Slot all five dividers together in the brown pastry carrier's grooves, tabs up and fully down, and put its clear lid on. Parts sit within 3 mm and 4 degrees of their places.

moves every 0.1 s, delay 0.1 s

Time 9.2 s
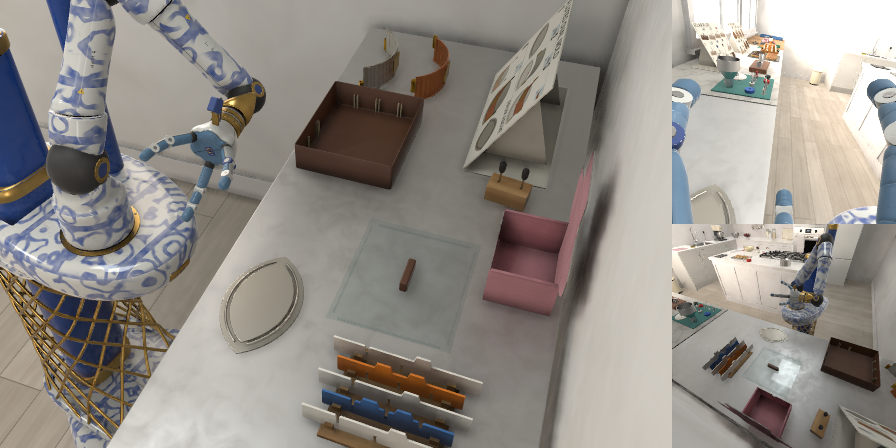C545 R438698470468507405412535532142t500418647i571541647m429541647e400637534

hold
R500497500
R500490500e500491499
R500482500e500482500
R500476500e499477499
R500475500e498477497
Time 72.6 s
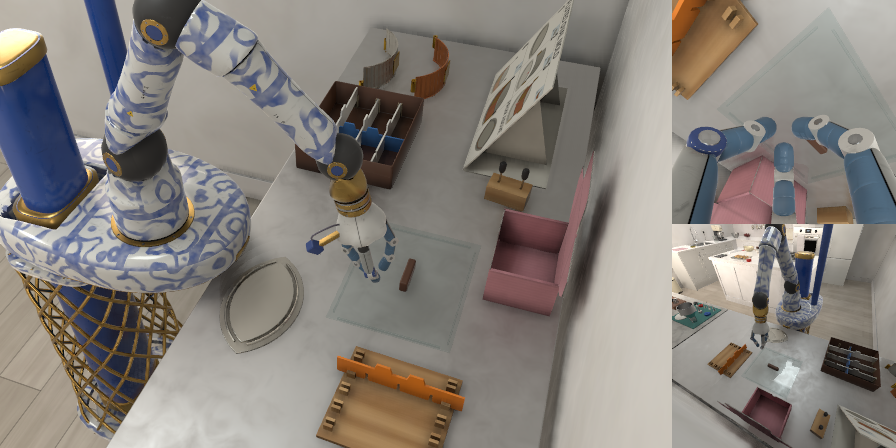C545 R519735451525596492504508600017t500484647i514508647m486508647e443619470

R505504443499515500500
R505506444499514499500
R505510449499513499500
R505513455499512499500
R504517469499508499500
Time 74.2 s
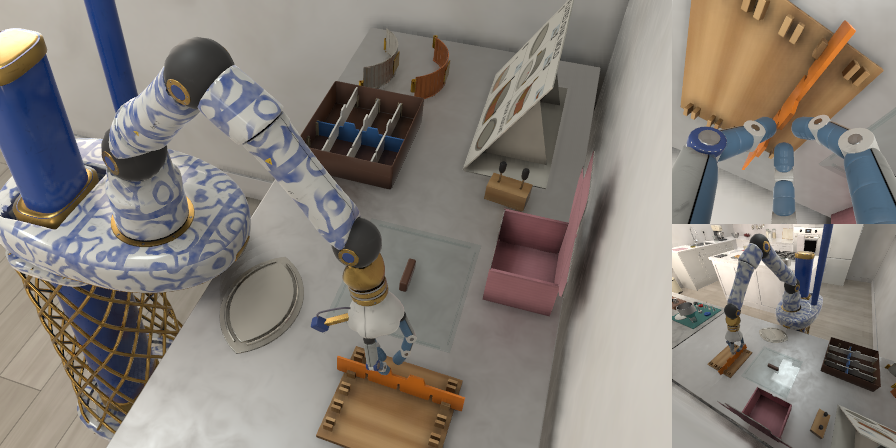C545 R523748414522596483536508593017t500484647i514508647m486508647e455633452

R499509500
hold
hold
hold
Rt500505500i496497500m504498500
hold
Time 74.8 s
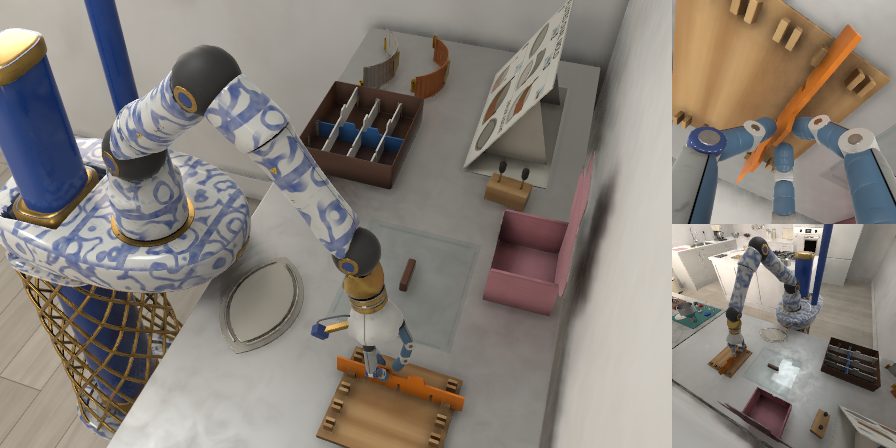C545 R523752414522596483535508593017t500484647i514508647m486508647e457634452

Rt500505500i495497500m504498500
Rt500505500i495497500m505497500
Rt500500499i495497500
Rt500500499i494496499m500500499
Rt500508496i492494494m508495495
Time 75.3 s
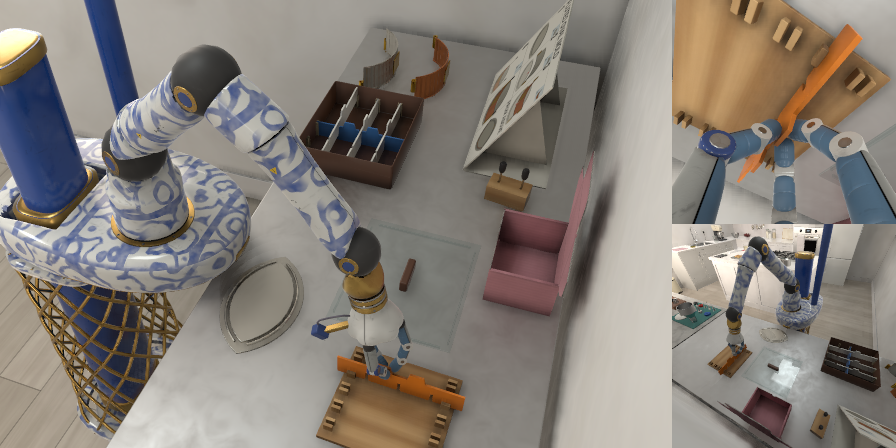C545 R523751414522596483535508593006t500488647i509506648m491506647e457634452

Rt500521489i479487483m521487484
Rt500530481i469481469m532481471
Rt500531478i467479466m533480468
R501494501t500530479
R501484502t500529479
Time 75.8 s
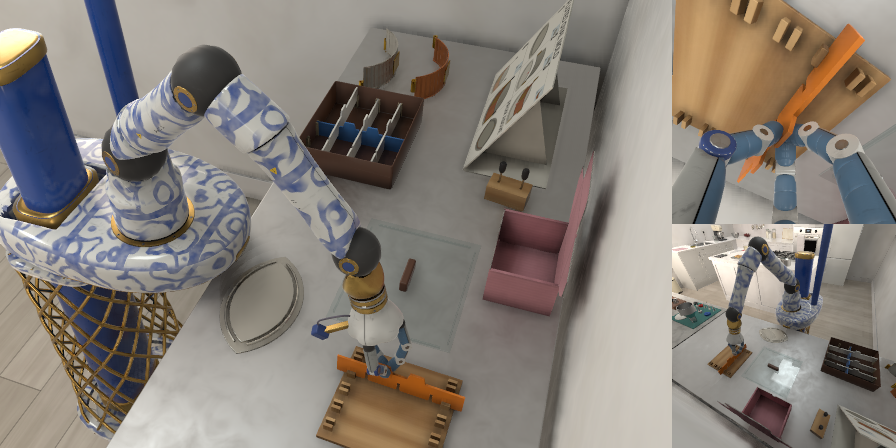C545 R523752414522596483535508593000t500491646i505505646m495505645e457634452

R501473503i468479467
R501464504
R500462510
R499465520501500500500
R497473532502500499500
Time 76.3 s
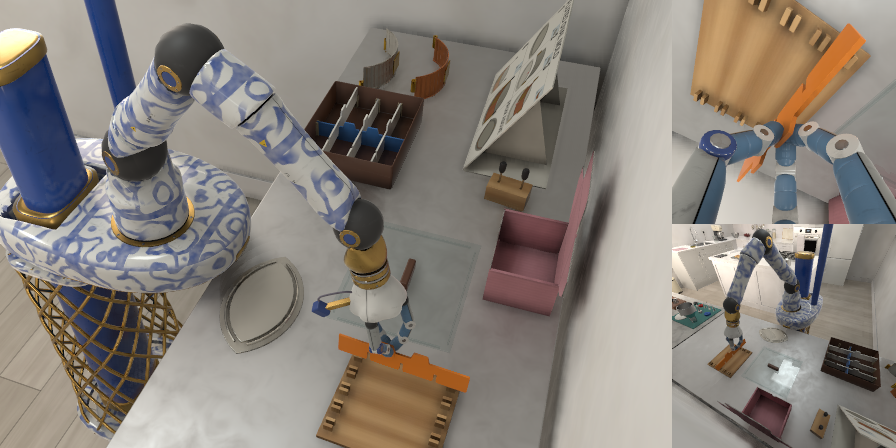C545 R523737416523596483536508593000t500491646i505505646m495505645e451627456

R495481542503499498500
R493487549503499498500
R492491553503500498500
R492493555504500498500
R492494555504499498500
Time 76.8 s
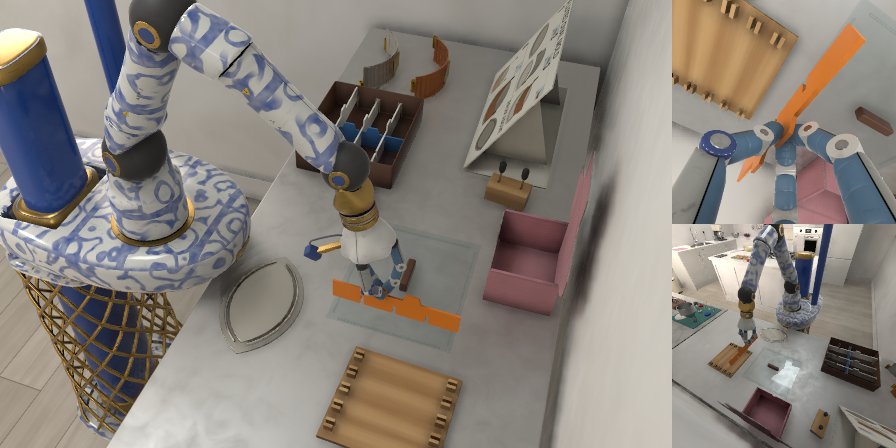C545 R521727439526596487535503594000t500491646i505505646m495505645e442618469

R493495555504499499500
R493496555504500499500
R493497556504500499500
R493497555505499500500
R493498555505499500500
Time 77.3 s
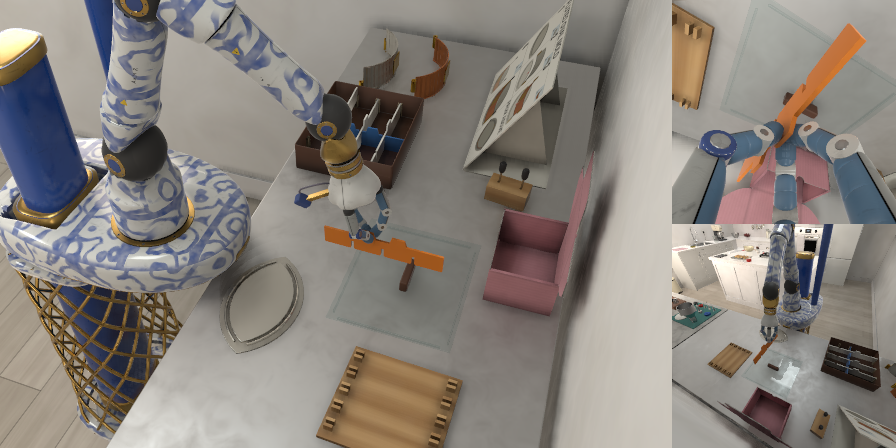C545 R516724470530595493535496594000t500491646i505505646m495505645e434614481

R494499555505499500500
R494500555504499501500
R494501555504500501500
R494502556
R494502556502499500500
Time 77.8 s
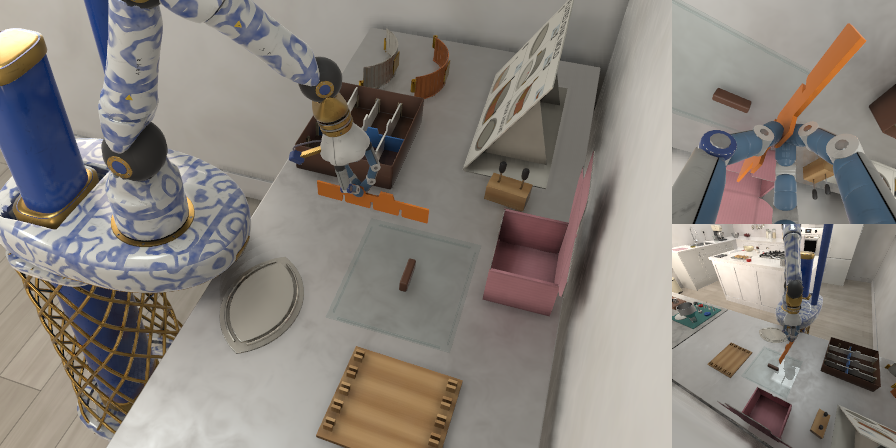C545 R513724500529596500534489593000t500491646i505505646m495505645e432613487

R494503557501499500500
R494504557499499500500
R494504558498499500500
R494505559497500499500
R494507559495500499500
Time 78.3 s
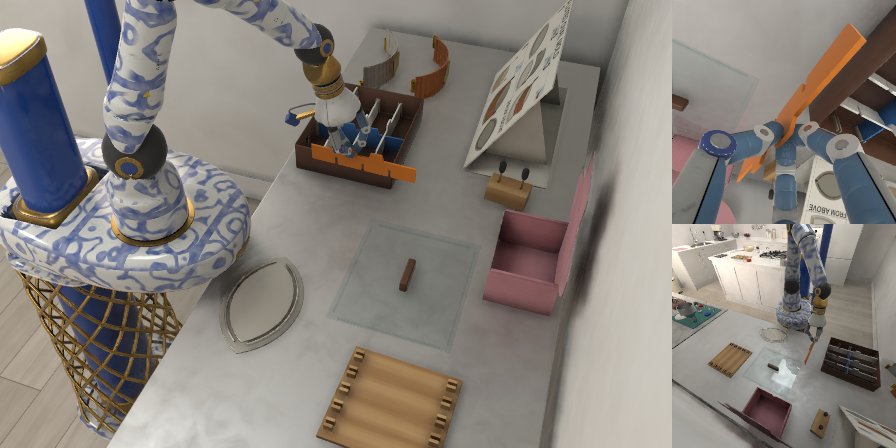C545 R509725531529596500533490594000t500491646i505505646m495505645e438615495

R494507558495500499500
R494508555495499499500
R494509551495499499500e516517536
R495511543496500499500
R497512530497500499500
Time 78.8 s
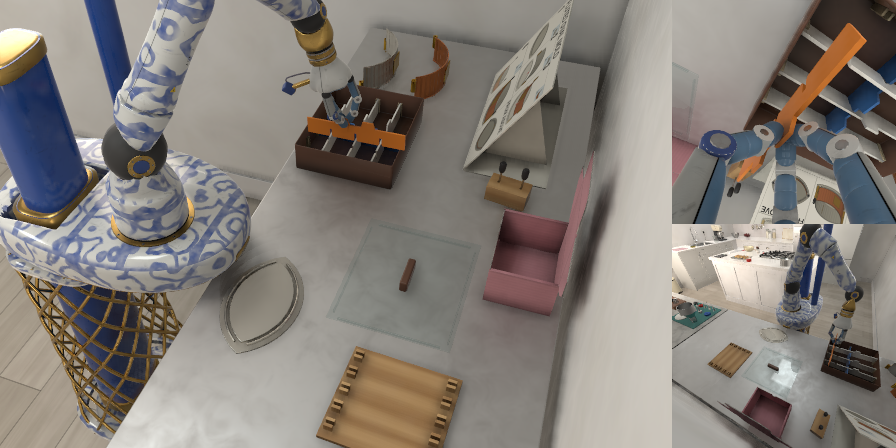C545 R505730561530595490533499595000t500491646i505505646m495505645e449623512

R498510516
R499505506
hold
R500499500
hold
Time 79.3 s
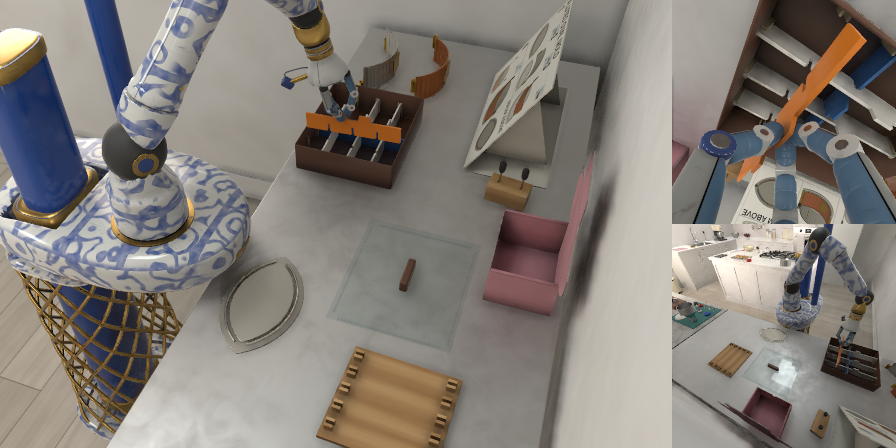C545 R504734570531594488533502594000t500491646i505505646m495505645e452627520

R500499504
R501499511
R502499521501500501500
R502500530
R502499535501499501500
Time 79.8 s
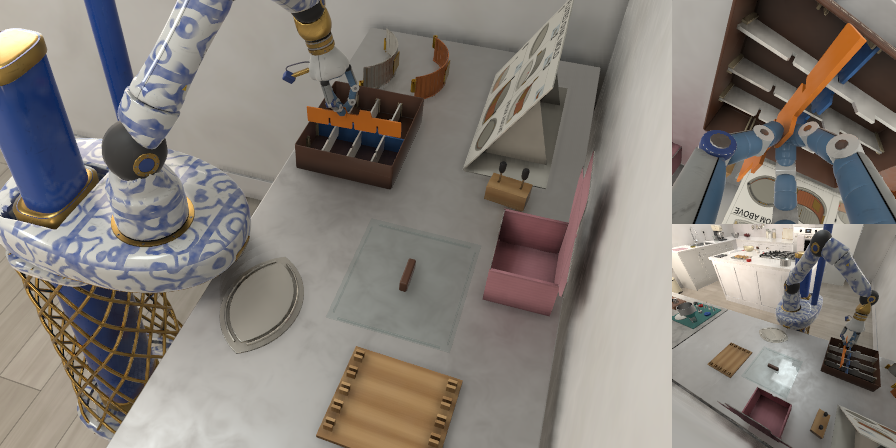C545 R505734577530595489533501595000t500491646i505505646m495505645e454629522

R502499537501499502500
R501499535
R501500532502500501500
R501502524
R501504514501499500500
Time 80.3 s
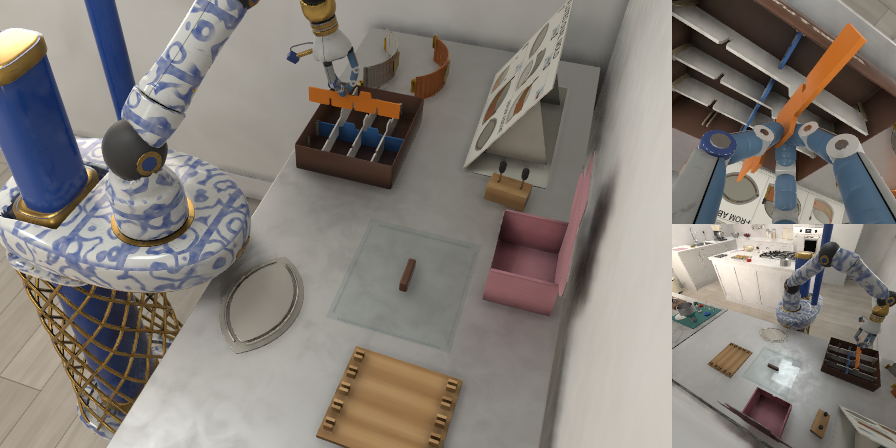C545 R505734595527596490532501595000t500491646i505505646m495505645e458638533

R501505506
R500505502
R500504500
hold
hold
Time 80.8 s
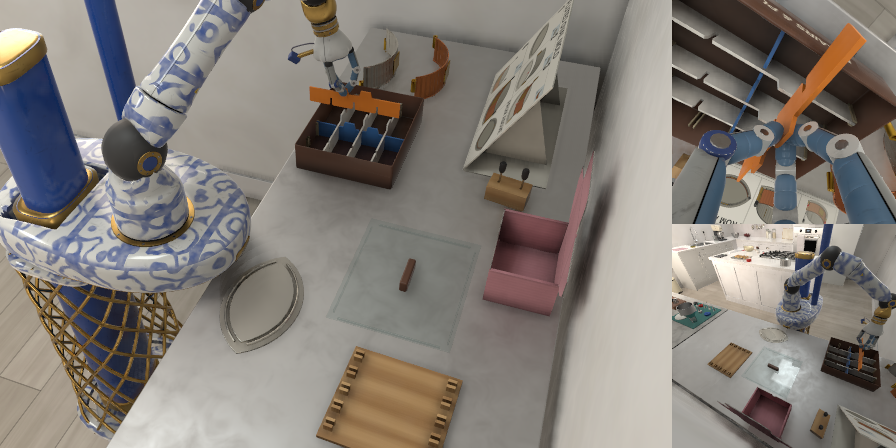C545 R505736598527596491532501595000t500491646i505505646m495505645e459642536

hold
R499495493
R499491484
R498492472500500499500
R498497462499501498500
R497499458
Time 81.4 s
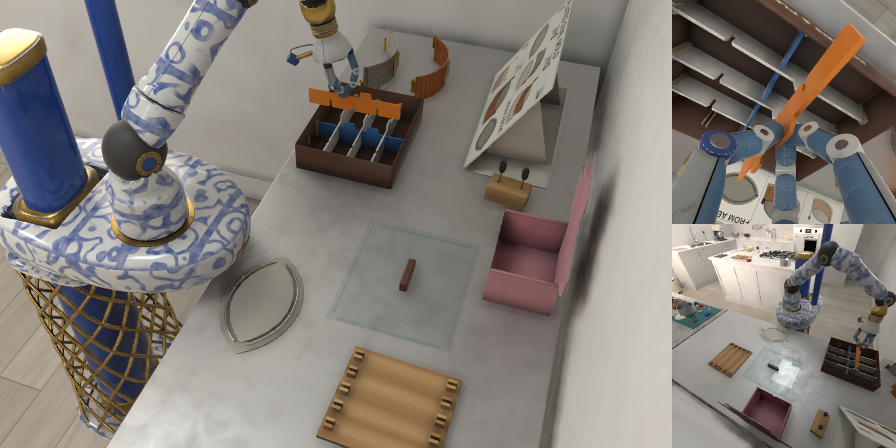C545 R505734591528596491531500595000t500491646i505505646m495505645e457637531

R497500458499500499500
R498500464499500499500
R499500473499501499500
R499500485
R500500495499500500500
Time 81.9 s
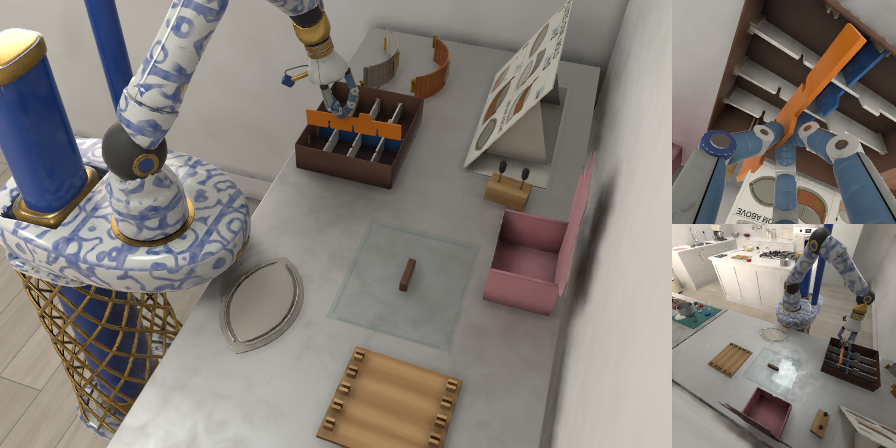C545 R504734571531595490532500595000t500491646i505505646m495505645e452627520

hold
hold
hold
R500501500
R500503501
